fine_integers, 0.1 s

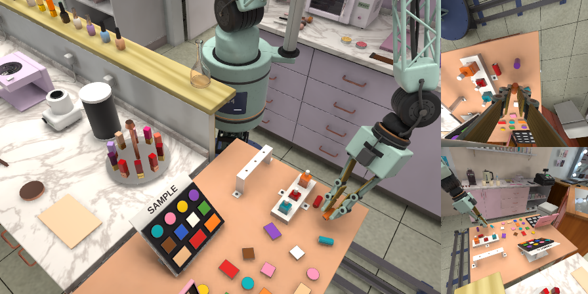R 677 349 77, 30 -34 -89, 75 67 0, 18. Base. Camera 1231 106 854, -68 -9 -72, -15 99 1
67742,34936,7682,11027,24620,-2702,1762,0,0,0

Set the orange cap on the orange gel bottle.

67329,34618,9267,10762,26426,-1713,1467,2,0,1
